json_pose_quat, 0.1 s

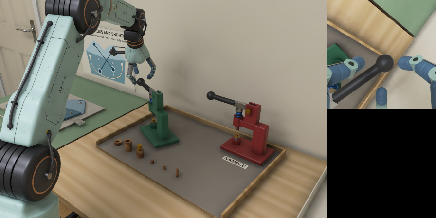R 597 208 213, 28 16 -95, 96 0 28, 54, tips 0 -35 147, 30 18 147, -30 18 146. Base. Camera -285 -564 653, 71 54 -45, 59 -81 -3
{"arm": {"position": [0.597, 0.208, 0.213], "rotation": [0.041, 0.691, 0.704, 0.157], "gripper": 0.054, "thumb": [0.000, -0.035, 0.147], "index": [0.030, 0.018, 0.147], "middle": [-0.030, 0.018, 0.146]}, "base": [0.000, 0.000, 0.000]}

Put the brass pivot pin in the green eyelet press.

{"arm": {"position": [0.564, 0.184, 0.223], "rotation": [0.067, 0.693, 0.699, 0.165], "gripper": 0.043, "thumb": [0.000, -0.031, 0.147], "index": [0.026, 0.015, 0.147], "middle": [-0.026, 0.016, 0.146]}, "base": [0.000, 0.000, -0.001]}
